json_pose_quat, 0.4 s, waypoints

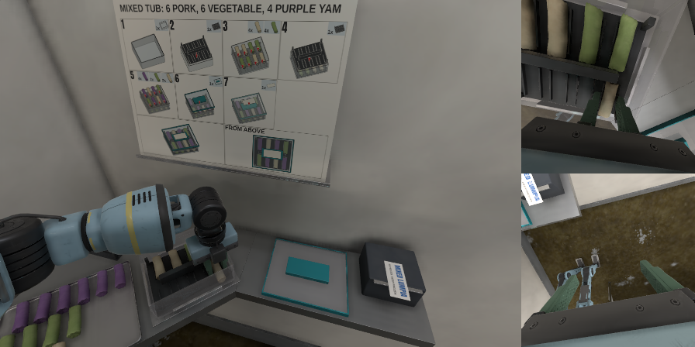R 328 -362 1023, 0 0 -100, 0 -100 0, 110. L 502 220 832, -1 0 -100, 69 -72 -1, 28. Base. Head 14 35. Camera 169 21 1389, 80 20 -57, 24 -97 0
{"right": {"position": [0.328, -0.362, 1.023], "rotation": [0.000, -1.000, 0.000, 0.000], "gripper": 0.110}, "left": {"position": [0.502, 0.220, 0.832], "rotation": [0.002, -0.927, -0.374, 0.002], "gripper": 0.028}, "base": [0.000, 0.000, 0.000], "head": [0.242, 0.610]}

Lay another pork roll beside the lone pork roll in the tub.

{"left": {"position": [0.501, 0.221, 0.866], "rotation": [0.002, -0.927, -0.374, 0.003]}}
